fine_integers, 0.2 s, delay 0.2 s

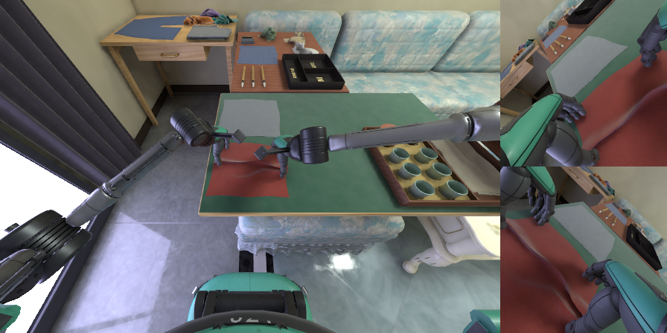R 504 -94 780, 3 1 -100, 99 17 3, 82, tips 15 -1 125, 21 96 125, 4 96 125, -13 97 121, -28 96 107. L 540 94 781, -2 0 -100, -98 18 2, 63, tips 15 -9 124, 21 -86 126, 4 -87 125, -12 -87 122, -27 -89 109. Base. Head 0 42. Camera 170 0 1215, 59 0 -81, 0 -100 0
50447,-9355,78025,20175,23848,357,8233,1455,-102,12500,2076,9614,12538,411,9649,12510,-1258,9704,12147,-2775,9574,10670,53971,9384,78122,20059,-23960,-239,6253,1477,-862,12430,2087,-8579,12558,405,-8651,12542,-1201,-8738,12155,-2733,-8869,10930,0,0,0,-7,7340

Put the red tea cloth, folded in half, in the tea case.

49413,-9389,77708,20246,23933,136,8378,1455,-189,12484,2053,9572,12590,416,9654,12506,-1294,9689,12201,-2805,9746,10582,54083,9353,77642,19833,-23701,-747,6391,1471,-736,12468,2092,-8582,12561,410,-8590,12556,-1205,-8720,12155,-2731,-8869,10930,-7,-8,3,9,7337
